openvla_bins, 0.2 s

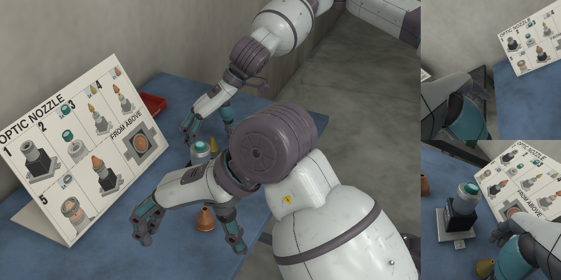R 5 -5 1357, 3 79 61, -95 21 -22, 94, tips 21 2 156, 33 116 155, 9 118 154. L -26 149 752, 3 79 61, 97 13 -21, 119, tips 21 14 152, 30 -130 154, 6 -130 154. Base. Camera 1674, -3 -79 -61

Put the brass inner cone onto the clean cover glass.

128 137 135 128 128 128 183 128 129 128 128 122 128 128 123 128 128 128 128 128 128 128 255 128 128 128 128 128 128 128 128 128 128 128 128
